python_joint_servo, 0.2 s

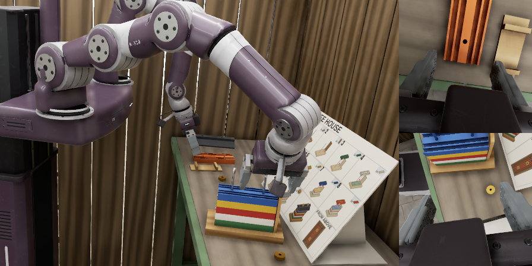R joints 24 68 -11 67 -149 -78 47, 542 -285 202, -6 58 -81, 99 11 1, 94. L joints 23 17 63 107 -7 -29 -2, 337 290 53, 37 9 -92, 23 -97 0, 78. Torso joints 814. Base. Camera 440 -1078 555, -6 95 -31, 99 10 9
right.servo_j([0.427, 1.179, -0.194, 1.175, -2.603, -1.360, 0.814])
right.gripper.move(0.094)
left.servo_j([0.401, 0.297, 1.099, 1.869, -0.128, -0.513, -0.041])
left.gripper.move(0.078)
torso.move(0.814)
base.move(0.000, 0.000, 0.000)

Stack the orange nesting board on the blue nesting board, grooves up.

left.servo_j([0.405, 0.400, 1.104, 1.762, -0.130, -0.514, -0.043])
